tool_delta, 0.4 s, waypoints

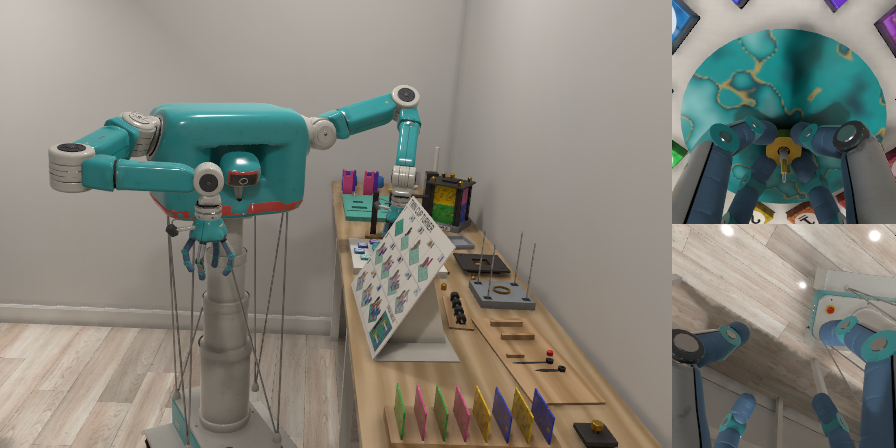R -264 538 1368, 1 100 0, 15 0 99, 67, tips 0 -40 123, 41 0 123, 0 40 123, -40 0 123. L 226 612 1852, -2 100 -1, -6 1 100, 19, tips 0 16 122, 16 0 123, 0 -17 123, -16 0 123. Base. Camera 665, 2 29 96, 100 -6 0

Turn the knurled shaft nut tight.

R500500500500500500501t500500499i499500500m500500500r500500500 L500500500500500481502t500502500i502500500m500498500r498500500 B500500500
